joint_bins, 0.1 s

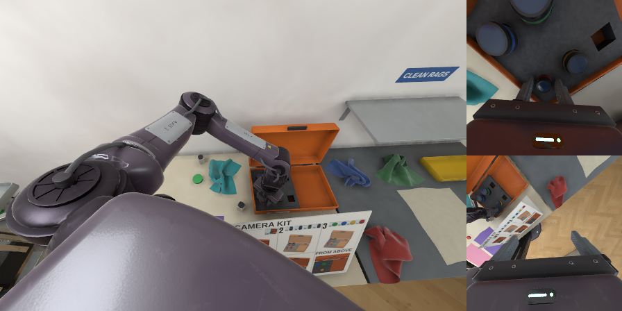R joints 3 146 16 108 -84 58 118, 379 -345 537, 0 0 -100, 0 -100 0, 110. L joints 76 19 -112 92 -64 -15 152, 401 51 46, 0 0 -100, -18 -98 0, 44. Torso joints 834. Base. Head 32 54. Camera 117 36 734, 49 31 -81, 52 -85 0

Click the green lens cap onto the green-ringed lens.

128 128 128 128 128 128 128 255 128 129 128 129 128 128 128 102 128 128 128 128 128 128
